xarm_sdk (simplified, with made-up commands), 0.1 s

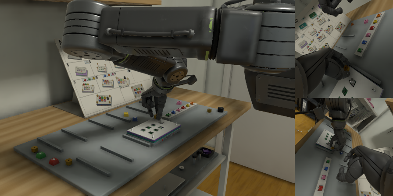R 442 -127 139, 0 0 -100, 34 94 0, 11, tips 15 23 90, 14 56 91, 6 36 62, -8 34 55, -18 33 50. L 431 -3 48, 0 0 -100, -90 43 -1, 15, tips 11 -24 105, 25 -50 106, 4 -54 105, -8 -34 53, -18 -34 47. Base. Camera -41 673 361, 58 -76 -30, -79 -61 3
right.set_servo_cartesian([441.7, -127.4, 138.8, 179.9, -0.3, 159.8])
right.set_gripper_position(111)
right.move_thumb(14.7, 23.0, 90.1)
right.move_index(14.4, 55.9, 91.5)
right.move_middle(5.5, 36.3, 62.1)
right.move_ring(-8.4, 33.8, 55.3)
right.move_little(-18.2, 32.5, 50.2)
left.set_servo_cartesian([430.9, -2.5, 48.1, -179.7, -0.1, -115.6])
left.set_gripper_position(160)
left.move_thumb(10.7, -23.8, 104.9)
left.move_index(24.6, -49.7, 106.2)
left.move_middle(3.6, -53.6, 105.3)
left.move_ring(-8.2, -33.8, 53.5)
left.move_little(-18.0, -34.0, 47.1)
base.move(0.0, 0.0, 0.0)

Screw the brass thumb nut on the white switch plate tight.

right.set_servo_cartesian([441.5, -127.4, 138.9, 179.9, -0.3, 159.8])
right.move_thumb(14.7, 23.1, 90.0)
right.move_index(14.0, 56.6, 91.4)
right.move_middle(5.5, 36.4, 61.8)
right.move_little(-17.9, 32.7, 49.9)
left.set_servo_cartesian([430.8, -2.6, 47.9, -179.7, -0.1, -115.6])
left.set_gripper_position(205)
left.move_thumb(12.7, -22.8, 104.9)
left.move_index(21.6, -56.7, 106.2)
left.move_middle(5.0, -55.1, 105.2)
left.move_ring(-8.2, -33.8, 55.5)
left.move_little(-18.1, -34.0, 48.1)
base.move(0.1, 0.2, 0.0)
